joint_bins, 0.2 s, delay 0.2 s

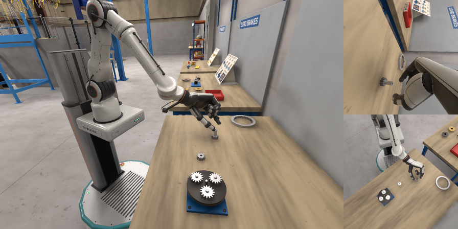R joints -7 14 128 -55 -35 -12, 657 163 85, 74 -8 -67, 10 100 -1, 27, tips 21 33 176, 21 100 178, 9 62 105, -14 57 94, -30 55 84. Torso joints 512. Base. Camera 832 -486 470, -49 75 -45, 85 52 -5

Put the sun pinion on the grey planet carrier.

128 130 128 131 126 124 50 128 128 128 128 128 128 128 128 128 128 128 128 128 128 128 128 128 128 128
